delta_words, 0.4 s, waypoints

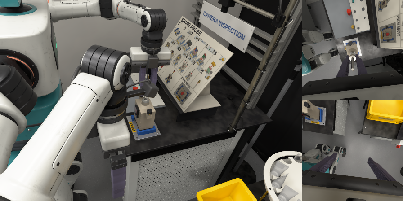R -53 429 283, 0 100 0, 35 0 -93, 128. L 27 460 623, 0 100 0, 97 0 25, 24. Base. Camera 653, 6 63 78, 100 -9 0

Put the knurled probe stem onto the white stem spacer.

R right 0 L down 9 close 11 B500500500
